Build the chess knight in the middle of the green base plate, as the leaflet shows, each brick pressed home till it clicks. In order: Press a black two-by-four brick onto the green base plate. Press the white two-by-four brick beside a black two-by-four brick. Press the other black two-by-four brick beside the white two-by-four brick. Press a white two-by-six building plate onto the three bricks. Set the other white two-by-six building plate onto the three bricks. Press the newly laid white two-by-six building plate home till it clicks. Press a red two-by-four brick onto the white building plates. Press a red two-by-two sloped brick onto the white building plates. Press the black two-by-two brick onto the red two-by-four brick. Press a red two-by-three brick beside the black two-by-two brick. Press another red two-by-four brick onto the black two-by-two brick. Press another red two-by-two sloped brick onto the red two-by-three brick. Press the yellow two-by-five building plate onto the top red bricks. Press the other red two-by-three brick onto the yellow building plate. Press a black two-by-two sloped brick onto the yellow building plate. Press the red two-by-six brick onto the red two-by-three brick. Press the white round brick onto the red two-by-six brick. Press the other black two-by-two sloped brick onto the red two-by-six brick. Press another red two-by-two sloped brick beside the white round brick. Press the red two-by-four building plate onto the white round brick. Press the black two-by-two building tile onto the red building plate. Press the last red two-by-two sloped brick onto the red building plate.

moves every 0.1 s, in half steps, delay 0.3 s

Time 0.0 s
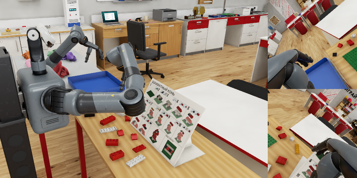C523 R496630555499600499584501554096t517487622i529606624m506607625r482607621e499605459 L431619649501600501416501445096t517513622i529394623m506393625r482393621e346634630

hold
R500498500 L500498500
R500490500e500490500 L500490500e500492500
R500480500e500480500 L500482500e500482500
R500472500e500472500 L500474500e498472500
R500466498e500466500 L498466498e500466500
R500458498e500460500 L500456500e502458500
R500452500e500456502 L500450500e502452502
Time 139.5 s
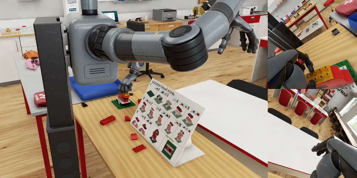C523 R595557473500600500595500530096t517487622i529606623m506607625r482607621e531534392 L486666612500600501571500571007t517470606i525437607m506456566r487459558e449556622

L498514502t501499500i500503500r500499500
L496500499t500500501i500501500r500500499
L496488499t500501500i500499500r500501500
L498474500t500502500i500498499r500501500
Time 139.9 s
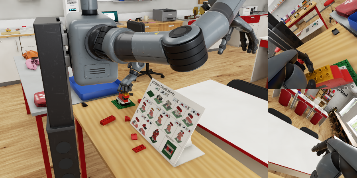C523 R595557473500600500595500530096t517487622i529606623m506607625r482607621e531534392 L486666612499600501571500571007t517470606i525437607m506456566r487459558e449556622

L500456498t500503500i500497500e493466503
L498452498t500506502i501494501m500500503r500500503
L500470500t500506501i500494502m500500506r500501505
Lm500500506r500501506
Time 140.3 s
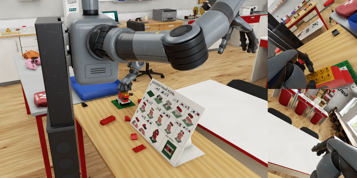C523 R596557475500600500595500530096t517487622i529606623m506607625r482607621e531534392 L486662612500600501571500571009t517472606i526436607m506456566r487459558e447552622

Li500498501m500500505r500500505
Li500499500m500500503
Lr500499502
Lt500502504i500496506m500500505r500500501
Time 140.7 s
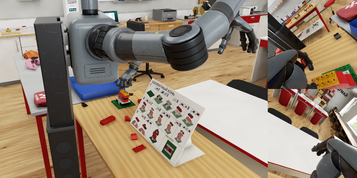C523 R596557474500600500595500530096t517487622i529606623m506607625r482607621e531534392 L486657612500600501571500570018t517478607i526430609m506456572r487460564e446549623

Lt500511512i501485514m500498521
L500500500t500523515i502473514m500477541
Lt500530510i503471507m500445543
Lm500447527
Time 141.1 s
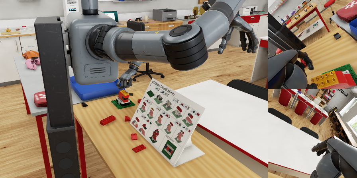C523 R596557474500600500595500530096t517487622i529606623m506607625r482607621e531534392 L486657611500600501571500571022t517480610i526427613m506457577r487460566e446549623

Lm500464509
Lt501504499m500482500
hold
hold
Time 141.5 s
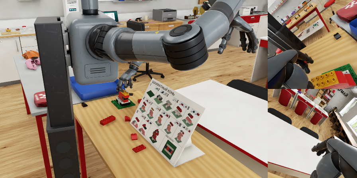C523 R596557474500600500595500530096t517487622i529606623m506607625r482607621e531534392 L486657612500600501571500571089t516509623i529395624m506411625r487460566e446549623

Lt500501500
L502496500t500491501i500503501m500504499
L506486503500496500500t500488502i499509501m500509500
L513476508500490500500t500487501i499511501m500512500
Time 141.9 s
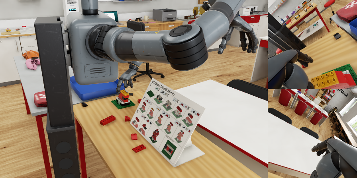C523 R596557474500600500595500530096t517487622i529606623m506607625r482607621e531534392 L486657612500600501571500571096t517513622i529394624m506393625r487460566e446549623

L530472515500478500500t500491501i499512500m500513500
L551476524500464500500i499511500m500512500
L570488531500450500500i499509500m500510500
L582508535500442500500t499498498i500504500m500505500
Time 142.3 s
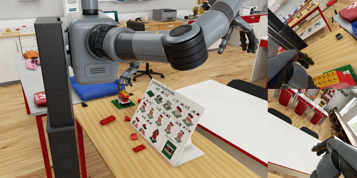C523 R596557474500600500595500530096t517487622i529606623m506607625r482607621e531534392 L488653613500600501567500574080t517501624i528405625m506404625r487460566e446548623

L584534533500436500500t499499500i500499500m500501500
L573556528500432500500t500492500i500505500m500505499r500500499
L557570523500434498500t500499500i500502500m500501500r500500501
L542572519502438498500t500499499r500500501
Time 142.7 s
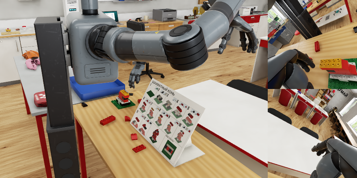C523 R596557474500600500595500530096t517487622i529606623m506607625r482607621e531534392 L506654620499600500528500596065t517496624i527414625m506415625r487460566e452555622

L525566510502448498500m500499501
L511556506502458498500t500490500i500505500m500505500r500500498
L504544503502472498500t500497500i500499500m500499500r500500499
L502530500502484498500i500499500m500499500r500500501
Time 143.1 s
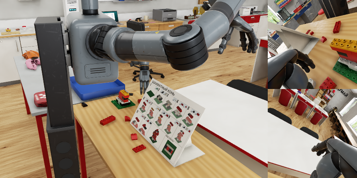C523 R596557474500600500595500530096t517487622i529606623m506607625r482607621e531534392 L516668624499600499483501599061t517493624i527416625m506416625r487460567e456567619

L500514500502492498500r500500501
hold
L498500500500500500500t500501500
hold
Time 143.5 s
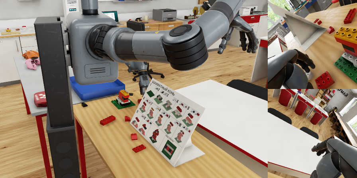C523 R596557474500600500595500530096t517487622i529606623m506607625r482607621e531534392 L516675625500600500469500595057t517490624i527417625m506416625r487460567e455572618

hold
L494510497t500496500i500503500m500504500
L488520496t500495500i500504500m500505500
L488530496500498500500t500495500i500504500m500505500
L490534498t500496500i500505500m500505500
